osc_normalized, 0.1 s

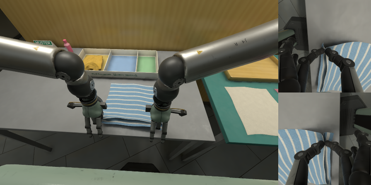R 351 -67 50, -4 0 -100, -100 5 4, 0, tips 0 -9 145, 23 78 145, 0 7 147, -23 77 145. L 358 199 51, -3 0 -100, 100 -1 -3, 0, tips 0 9 146, 23 -77 146, 0 -6 147, -23 -78 145. Base. Head 3 52. Camera 129 5 558, 61 3 -79, 5 -100 0

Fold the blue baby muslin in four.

[-0.007, -0.002, 0.057, 0.006, 0.024, 0.000, 1.00, 0.000, 0.000, 0.000, 0.000, 0.000, 0.000, 0.000, 0.000, 0.000, 0.000, 0.000, 0.000, -0.006, 0.002, 0.057, -0.003, 0.023, 0.000, 0.99, 0.000, 0.000, 0.000, 0.000, 0.000, 0.000, 0.000, 0.000, 0.000, 0.000, 0.000, 0.000, 0.000, 0.000, 0.000, 0.000, 0.000]
